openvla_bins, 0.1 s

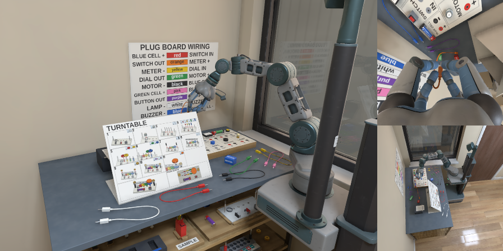R 19 -84 1381, -55 77 33, -62 -11 -78, 17, tips 0 -18 157, 17 0 157, 0 18 157, -18 0 157. Base. Camera 610, 2 -94 -33

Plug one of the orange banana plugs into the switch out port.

141 138 142 129 121 123 3 128 128 128 128 128 128 128 128 128 128 128 128 128 128 128
